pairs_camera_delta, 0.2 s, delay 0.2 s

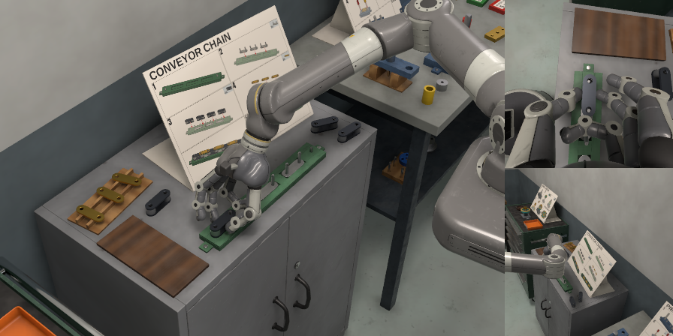R -61 110 1620, -36 88 31, -78 -47 42, 22, tips 0 -23 176, 30 39 178, 0 22 178, -30 -25 119. Base. Camera 1210, 0 -74 -67

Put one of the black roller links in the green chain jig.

position x=+0 y=+1 z=+1 rotation rx=+0.2 ry=-0.1 rz=+0.0 grip=+29 thumb thumb_x=+0 thumb_y=-18 thumb_z=-2 index index_x=+0 index_y=+0 index_z=+0 middle middle_x=+0 middle_y=+8 middle_z=+1 ring ring_x=+0 ring_y=+0 ring_z=+1 | base forward=+0 left=+0 turn_left=+0.0
